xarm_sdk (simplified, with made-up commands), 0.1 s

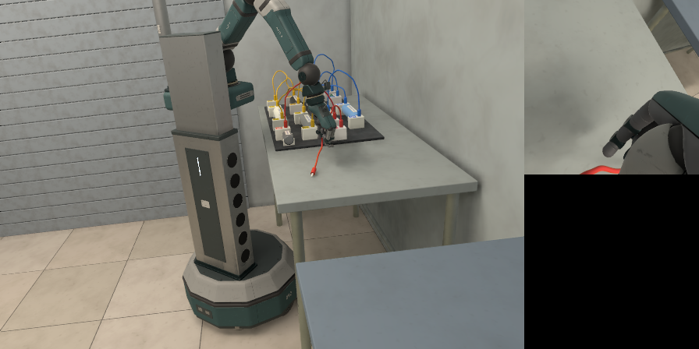R 3 -490 893, 22 34 -92, -36 -84 -40, 13, tips 15 27 124, 15 66 126, 6 44 74. Base. Camera -1233 -1172 1371, 72 57 -39, 58 -81 -10
arm.set_servo_cartesian([2.9, -490.4, 892.9, -156.5, -3.8, -24.8])
arm.set_gripper_position(117)
arm.move_thumb(15.3, 26.9, 124.2)
arm.move_index(15.5, 66.3, 125.7)
arm.move_middle(5.9, 44.0, 74.1)
base.move(0.0, 0.0, 0.0)

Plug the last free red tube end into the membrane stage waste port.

arm.set_servo_cartesian([-22.1, -492.2, 890.1, -164.8, -0.5, -12.5])
arm.set_gripper_position(120)
arm.move_thumb(15.0, 26.5, 124.2)
arm.move_index(15.3, 66.2, 125.6)
arm.move_middle(6.3, 43.9, 74.4)
